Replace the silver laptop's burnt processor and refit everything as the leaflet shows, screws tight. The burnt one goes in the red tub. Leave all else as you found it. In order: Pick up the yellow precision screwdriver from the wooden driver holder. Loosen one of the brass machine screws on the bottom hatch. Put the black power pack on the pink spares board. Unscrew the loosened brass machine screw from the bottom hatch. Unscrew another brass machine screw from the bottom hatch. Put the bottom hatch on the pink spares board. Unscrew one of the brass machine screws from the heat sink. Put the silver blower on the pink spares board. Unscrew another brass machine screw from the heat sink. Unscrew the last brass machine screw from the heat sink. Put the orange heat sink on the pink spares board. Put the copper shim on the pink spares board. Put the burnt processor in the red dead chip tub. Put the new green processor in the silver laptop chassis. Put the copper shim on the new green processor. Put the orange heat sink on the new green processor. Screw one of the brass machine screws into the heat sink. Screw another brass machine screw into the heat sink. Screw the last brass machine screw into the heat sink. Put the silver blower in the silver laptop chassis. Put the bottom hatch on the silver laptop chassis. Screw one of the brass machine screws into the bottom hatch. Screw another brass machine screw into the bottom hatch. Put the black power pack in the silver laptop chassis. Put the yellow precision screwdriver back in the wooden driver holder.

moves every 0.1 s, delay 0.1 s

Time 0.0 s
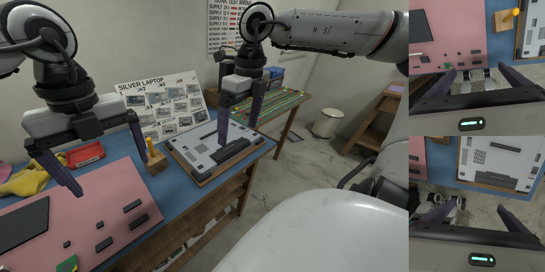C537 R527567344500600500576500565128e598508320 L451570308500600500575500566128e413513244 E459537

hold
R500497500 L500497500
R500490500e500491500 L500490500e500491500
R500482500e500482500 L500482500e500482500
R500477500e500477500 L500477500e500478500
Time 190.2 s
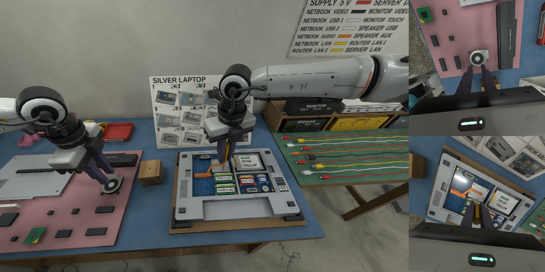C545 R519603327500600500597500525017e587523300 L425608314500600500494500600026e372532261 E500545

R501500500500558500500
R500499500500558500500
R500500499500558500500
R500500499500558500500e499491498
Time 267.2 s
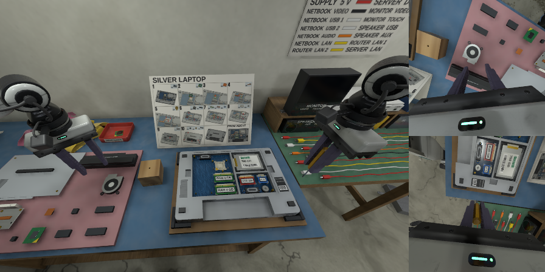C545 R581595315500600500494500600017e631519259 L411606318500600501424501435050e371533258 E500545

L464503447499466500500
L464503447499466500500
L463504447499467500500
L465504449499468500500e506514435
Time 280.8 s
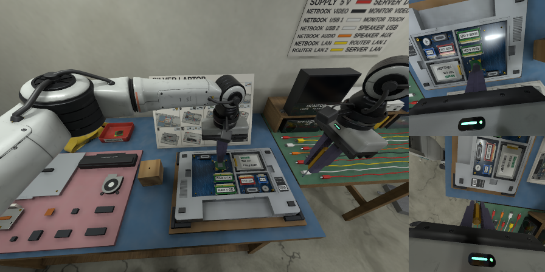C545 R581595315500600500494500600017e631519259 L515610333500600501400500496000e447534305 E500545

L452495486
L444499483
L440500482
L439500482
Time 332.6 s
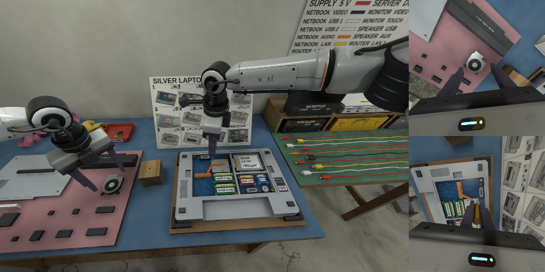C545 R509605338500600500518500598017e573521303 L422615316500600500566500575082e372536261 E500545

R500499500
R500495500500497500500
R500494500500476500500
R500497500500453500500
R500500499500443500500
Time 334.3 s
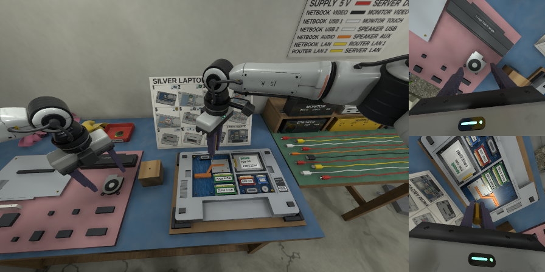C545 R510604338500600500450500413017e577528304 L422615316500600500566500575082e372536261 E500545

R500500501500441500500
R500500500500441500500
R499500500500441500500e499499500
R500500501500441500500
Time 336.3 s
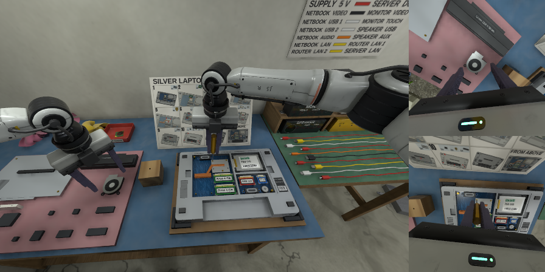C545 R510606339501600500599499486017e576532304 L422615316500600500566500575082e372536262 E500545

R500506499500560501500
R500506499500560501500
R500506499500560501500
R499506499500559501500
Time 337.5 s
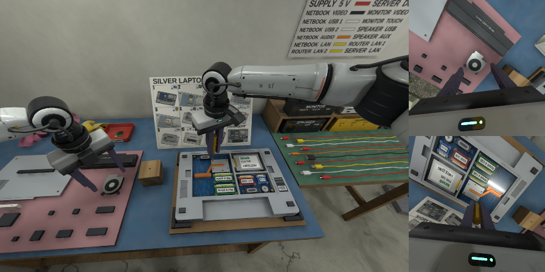C545 R510606338500600500406500467017e576528304 L422615316500600500566500575082e372536262 E500545

R499506501501560500500
R499506501501560500500
R500506501501560500500
R500506501500560500500
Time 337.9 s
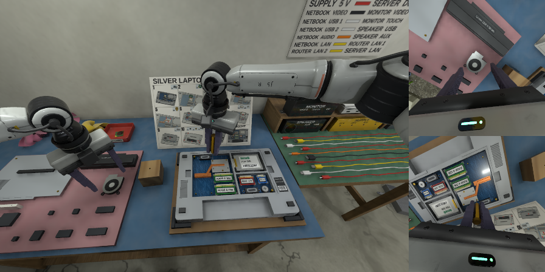C545 R509606338500600500415500552017e575527304 L422615316500600500566500575082e372536262 E500545

R500506502500561500500
R500506501500561500500
R500506501500556500500e498493499
R501506501500536500500e499494499
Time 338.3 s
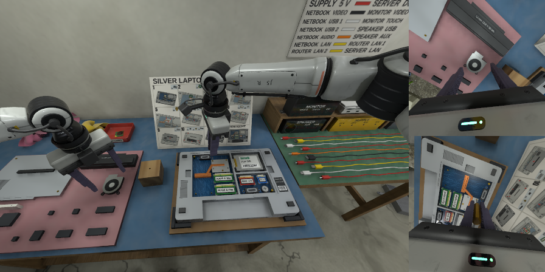C545 R509606338500600500487500599017e574525304 L422615316500600500566500575082e372536262 E500545

hold
hold
hold
hold
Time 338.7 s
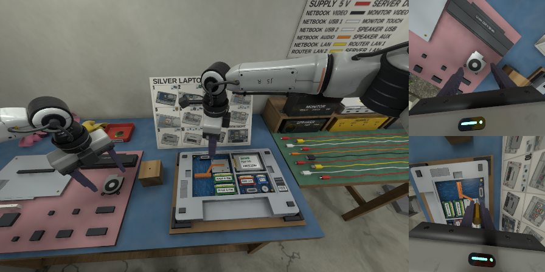C545 R509606339500600500518500598017e574523303 L422615316500600500566500575082e372536262 E500545

R501499500
R501493500500498500500
R501491499500478500500
R501494497500456500500
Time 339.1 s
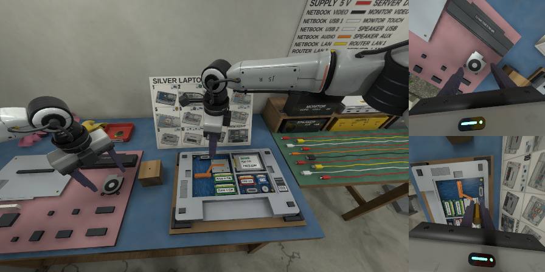C545 R510604338500600500512500599017e574522303 L422615316500600500566500575082e372536261 E500545

R502498497500446500500
R503499497500445500500
R503498497500445500500
R502498497500444500500
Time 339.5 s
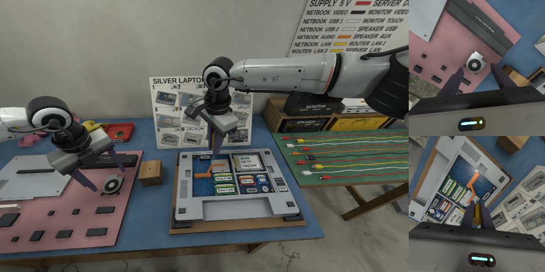C545 R511603337500600500437500578017e576524303 L422615316500600500566500575082e372536261 E500545

R502498497500444500500
R503498497500445500500
R503498497500445500500
R503499497500445500500
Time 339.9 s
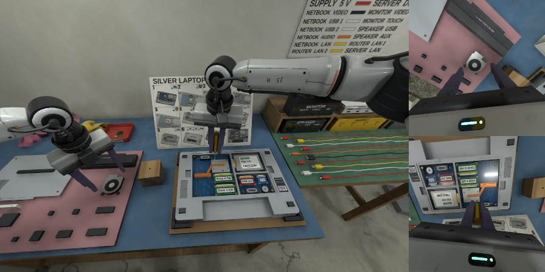C545 R512602336500600500400500505017e579526303 L422615316500600500566500575082e372536261 E500545

R503500496500444500500
R504500495500444500500
R505500495500445500500
R504500495499445500500e504500499
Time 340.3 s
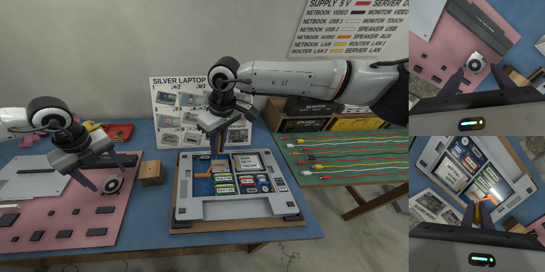C545 R513601334500600500430500429017e581527302 L422615316500600500566500575082e372536261 E500545

R504500495499444500500
R504500495500444500500
R504500495500445500500
R504500495500445500500
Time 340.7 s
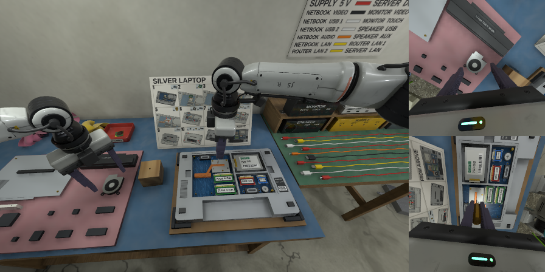C545 R515601332500600500506500400017e584528302 L422615316500600500566500575082e372536261 E500545

R504500496500444500500
R504500496500444500500
R503500497499445499500
R502500497499445499500e503501499
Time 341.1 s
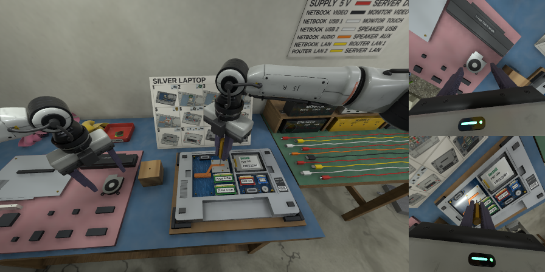C545 R517601330500600500579500438017e586530301 L422615316500600500566500575082e372536261 E500545

R501500497500444500500
R502500497500444500500
R503500497500445500500
R503500498500445500500
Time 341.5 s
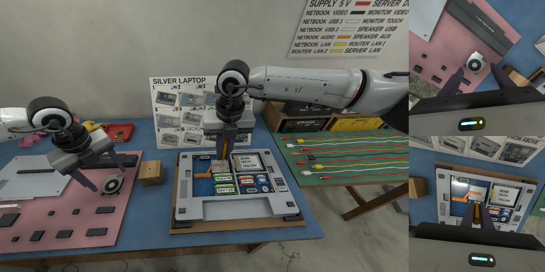C545 R517602329500600500600500507017e587531301 L422615316500600500566500575082e372536261 E500545

R503500498500444500500e503500499
R502500497500448500500
R501500498500468500500
R500500499500489500500
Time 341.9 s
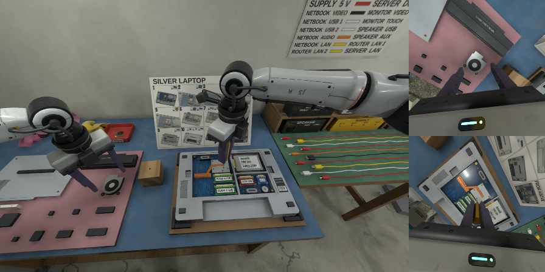C545 R519602327500600500558500581017e589532301 L422615316500600500566500575082e372536261 E500545

R500500500
R500500500500500500500
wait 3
R500506500
R499512500
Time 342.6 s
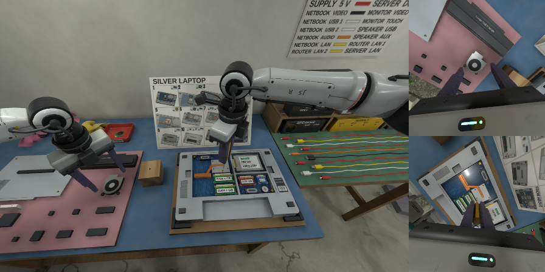C545 R519602327500600500555500584017e589532301 L422615316500600500566500575082e372536261 E500545

R500511500
R500506500
R500505500
R500506500500504500500
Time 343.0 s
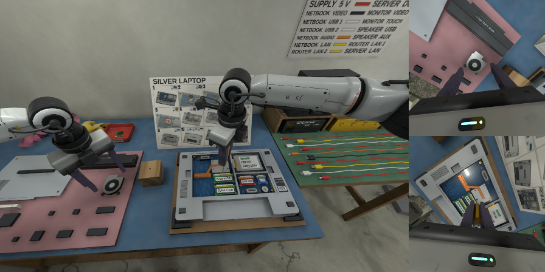C545 R519605328500600500555500584017e589534301 L422615316500600500566500575082e372536262 E500545

R500508501500524500500
R501510501500546500500
R501510501500557500500e500502500
R501510501500559500500e502499499
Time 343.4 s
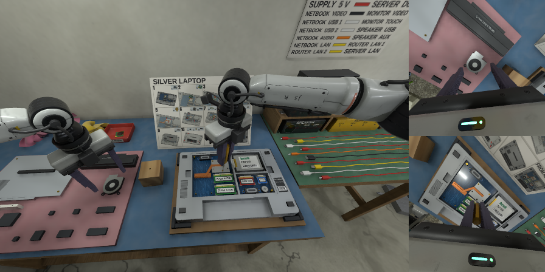C545 R519605328500600500586500550017e588534301 L422615316500600500566500575082e372536262 E500545

R501510500500559500500e503502499
R501510500501560500500e504505499
R501510500501560500500e503502499
R501510500500559501500
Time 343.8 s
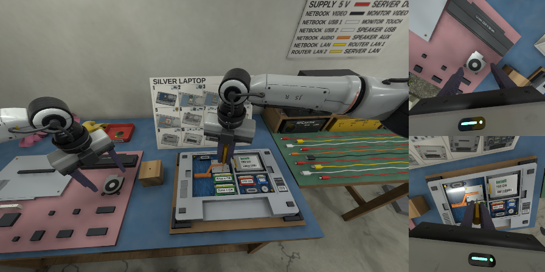C545 R519605328500600500597500475017e589533301 L422615316500600500566500575082e372536262 E500545

R501510500500559501500
R501510500500560500500
R501510500500560500500
R501510499500559500500
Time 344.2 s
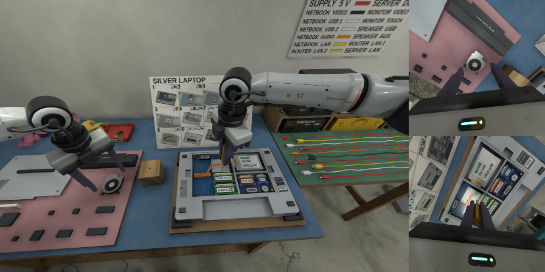C545 R519605328500600500531500405017e589532301 L422614316500600500566500575082e372536262 E500545

R501510499500559500500
R500510499500559500500e500499500
R500510499500560500500
R500510499500560500500
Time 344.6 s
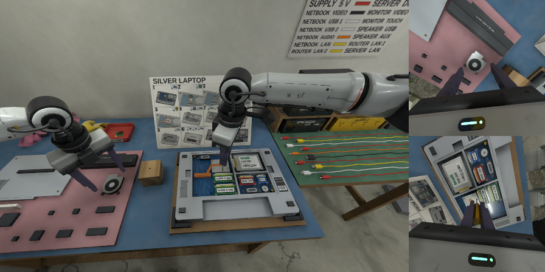C545 R519605328500600500446500416017e589531301 L422615316500600500566500575082e372536262 E500545

R500510500500559501500
R500510500500559501500
R500510500500559500500
R499510500500559500500
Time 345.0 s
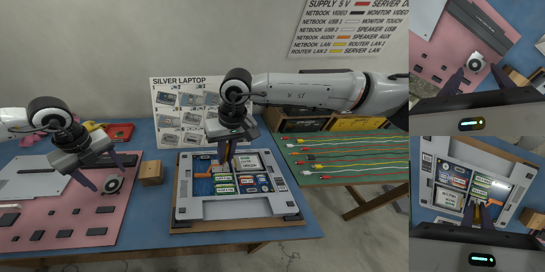C545 R519605327500600500401500489017e589531301 L422615316500600500566500575082e372536262 E500545

R499510500500560500500e500500500
R500510500500560501500e500500500
R500510501500559501500
R500510501500559500500
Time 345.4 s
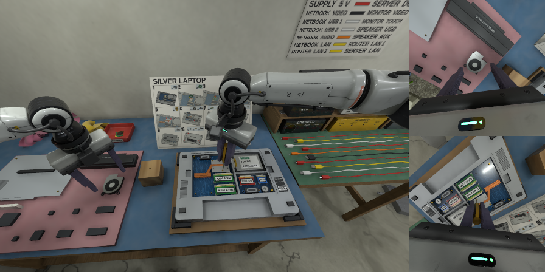C545 R519605327500600501429500570017e588529301 L422615316500600500566500575082e372536262 E500545

R500510501500559500500
R500510501500555500500e500500500
R500510501500535501500
R500510501500513501500
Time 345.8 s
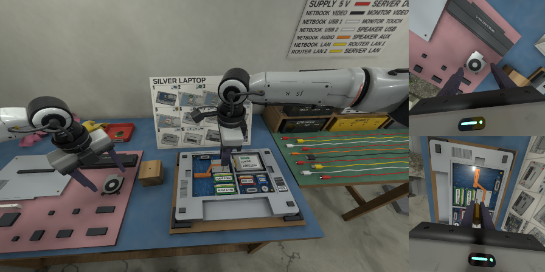C545 R518605328501600500502500600017e588528301 L422615316500600500566500575082e372536262 E500545

hold
hold
hold
R501502500
R501496501500496501500
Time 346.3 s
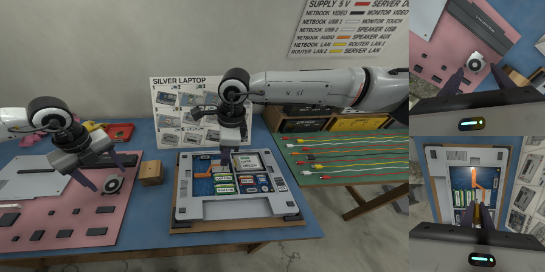C545 R518605328500600500507500600017e588528301 L422615316500600500566500575082e372536262 E500545

R501494501500476500500
R500495499500454500500
R499499499500443500500
R500501500500441500500
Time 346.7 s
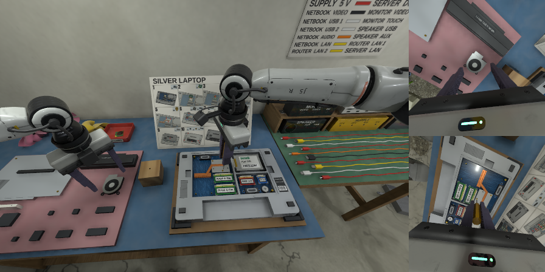C545 R519603327500600500461500592017e589528300 L422615316500600500566500575082e372536261 E500545

R501500500500441500500
R501500499500441500500e500500500
R500500499500441500500
R500500500500441500500
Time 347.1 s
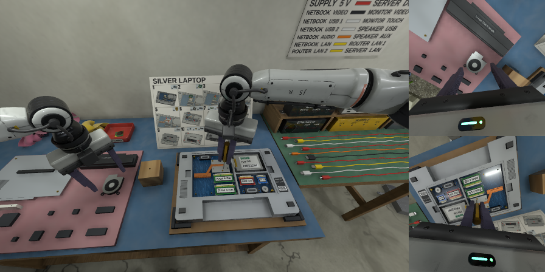C545 R519603327500600500404500527017e589529300 L422615316500600500566500575082e372536261 E500545

R501500500500441500500
R501500500500442501500
R501500500500442500500
R501501501500441500500
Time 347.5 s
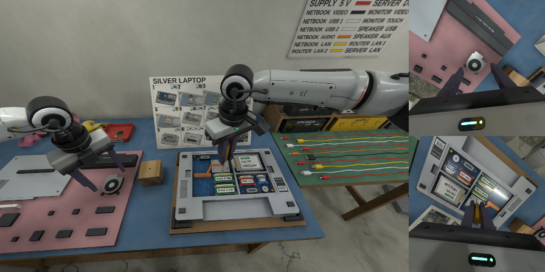C545 R519603327500600500418500442017e589531300 L422615316500600500566500575082e372536261 E500545

R500500501500441500500
R500500501500441500500e500499500
R500500500500441500500
R500500500500441500500
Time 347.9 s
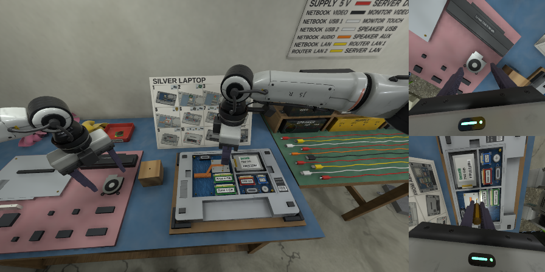C545 R519604327500600500494500400017e589532300 L422615316500600500566500575082e372536261 E500545

R500500501500441500500
R500500501499441500500
R500501501499441500500
R499500500500441500500
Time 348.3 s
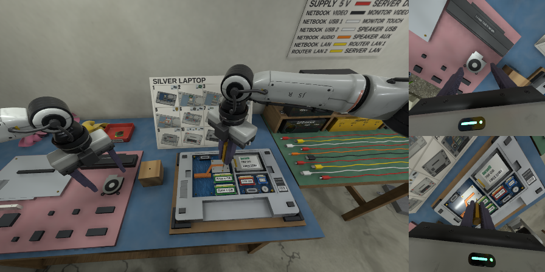C545 R519604328500600499574500433017e589533300 L422615316500600500566500575082e372536261 E500545

R499500500501441500500
R499500500500441500500
R500500500500441500500e499497500
R499500500500441500500
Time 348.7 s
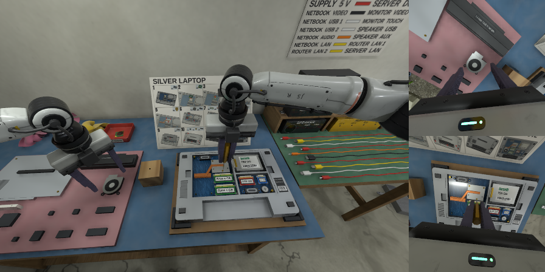C545 R519603328500600500599500515017e589534301 L422615316500600500566500575082e372536261 E500545

R499501500500441500500
R500502499500445500500
R500505500500466500500
R500506500501492500500
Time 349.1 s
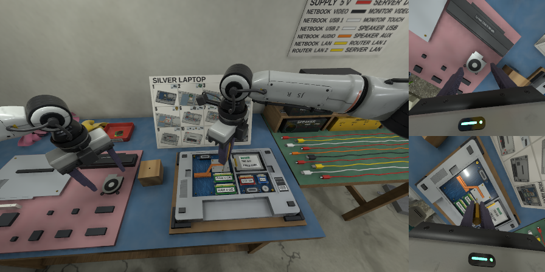C545 R519603327500600500556500583017e589534301 L422614316500600500566500575082e372535261 E500545

R500506500501523500500
R500505500500547500500
R501506501499557500500
R501506501500560500500
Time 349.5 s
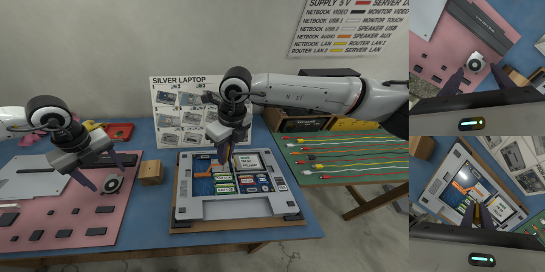C545 R519604328500600500579500561017e589534301 L422614316500600500566500575082e372535261 E500545

R501506500500560500500
R501506501501560500500e503500499
R501506501500560500500e503499499
R501506501500560500500e500499500
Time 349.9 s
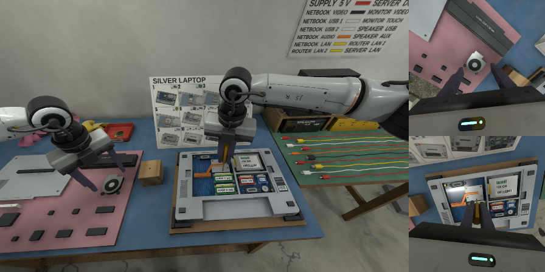C545 R519605328500600500594500467017e589535301 L422615316500600500566500575082e372536261 E500545

R501506500501560500500
R501506500501560500500
R501506500501560500500
R501506500500561500500
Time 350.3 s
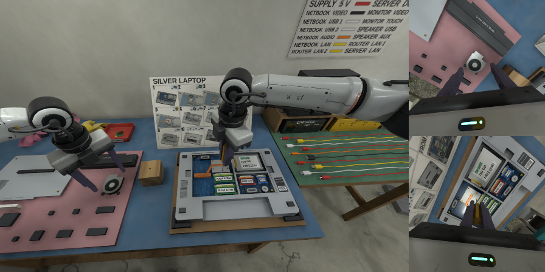C545 R519605328500600500534500406017e589534301 L422615316500600500566500575082e372536262 E500545

R501506500500561500500
R501506500500560500500
R501506500501560499500e500499500
R500506500500560499500e499496500
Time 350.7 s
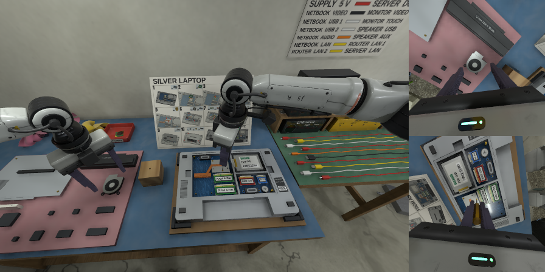C545 R519605327500600500447500415017e590534301 L422615316500600500566500575082e372536262 E500545

R501506501500560500500e500500500
R501506500500560500500e500500500
R500506500500560499500e500499500
R500506500500560499500
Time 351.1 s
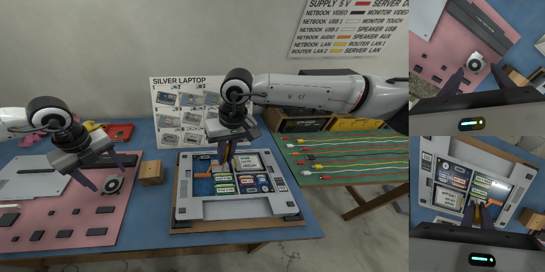C545 R519605327499600500401499487017e589532301 L422615316500600500566500575082e372535261 E500545

R500506500500560499500
R501506501500560500500
R501506501500560500500
R500506501500561500500
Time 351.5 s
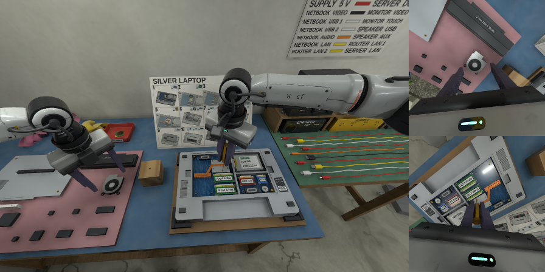C545 R519605327500600500428500569017e589532301 L422615316500600500566500575082e372536262 E500545

R500505501500561499500
R500505501500556500500
R501505500500535500500
R501505500500513500500
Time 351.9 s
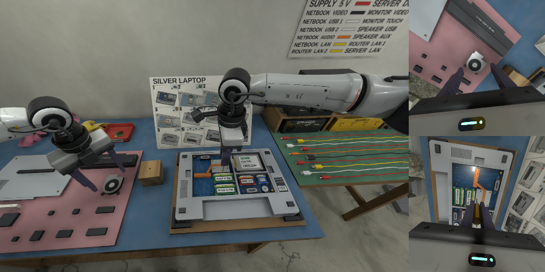C545 R519605328500600500502500600017e588532301 L422615316500600500566500575082e372536261 E500545

hold
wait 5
R501500500
R501495500500497500500
R500494500500476500500
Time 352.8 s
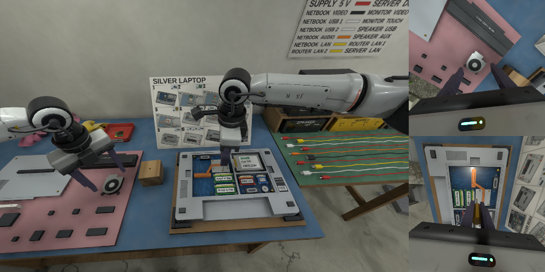C545 R519605327500600500507500600017e589532301 L422615316500600500566500575082e372536261 E500545

R500497499500453500500e499496500
R500500499500443500500
R500500499500441500500
R500500499500441500500
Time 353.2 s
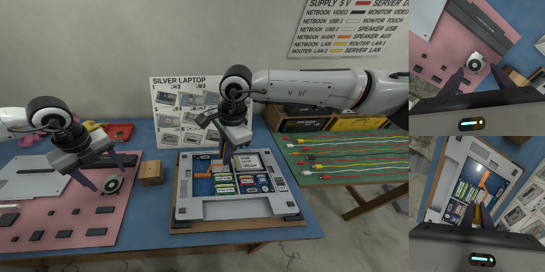C545 R519603327500600500461500592017e589531300 L422615316500600500566500575082e372536261 E500545

R501500500500441500500
R501500500500441500500
R500500500500441500500
R500500500500441500500
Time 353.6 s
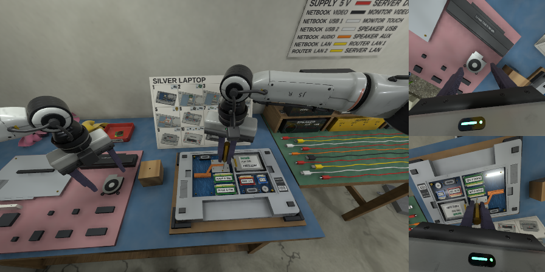C545 R519603327500600500401500516017e589532300 L422615316500600500566500575082e372535261 E500545

R501500500500441500500
R501500500500441500500
R501500501500441500500
R500500501500441500500e500500500
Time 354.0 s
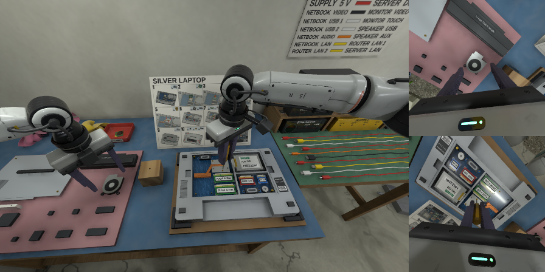C545 R519603327500600500426500433017e590533300 L422615316500600500566500575082e372536261 E500545

R500500501499442500500
R500500500500441500500
R500500500500441500500
R500500501500441500500
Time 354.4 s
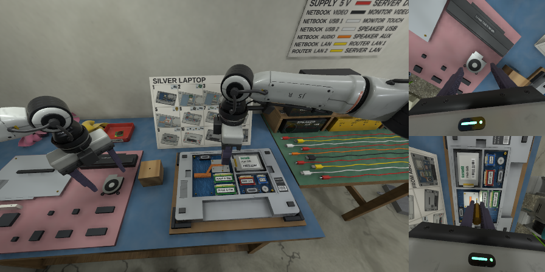C545 R519603327500600500505500400017e590534300 L422615316500600500566500575082e372536261 E500545

R500500501500441500500
R500500501500441500500e500499500
R499500500500441500500
R499500500500441500500
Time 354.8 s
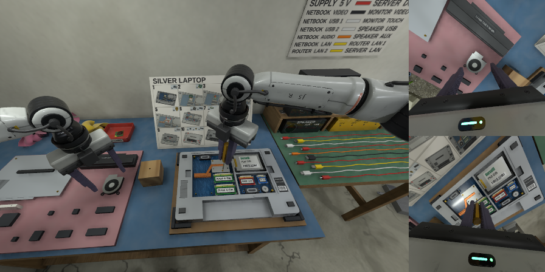C545 R519604328500600500581500442017e590535300 L422615316500600500566500575082e372536261 E500545

R499501500500441499500
R499500500500441499500
R499500500500441500500
R500501500500441500500
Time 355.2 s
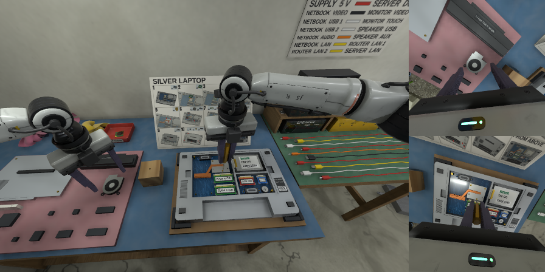C545 R519604327500600500596500527017e589535301 L422615316500600500566500575082e372536261 E500545

R500502500500445500500
R500504500500466500500
R500506500500492500500
R500506500500523500500e499499500
